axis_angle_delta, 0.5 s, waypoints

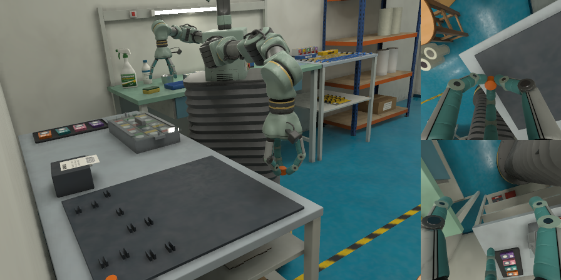R 384 -202 199, 0 0 -100, 10 100 0, 142, tips 0 -82 147, 71 41 147, -71 41 147. L -204 796 107, 0 0 -100, 71 71 0, 16, tips 0 15 146, 14 -8 146, -15 -8 146. Base. Camera -182 1588 478, 18 -92 -34, -98 -16 -8

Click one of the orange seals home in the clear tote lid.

right position: 0.0 0.0 0.0; rotation: 0.98 -0.08 -0.18 0.1
left position: 18.4 -3.9 1.0; rotation: 0.38 -0.48 -0.79 0.6; gripper: 0.2; thumb: 0.0 -0.6 -0.3; index: -0.8 0.4 -0.4; middle: 1.0 0.5 -0.5
base: 0.0 0.0 0.0
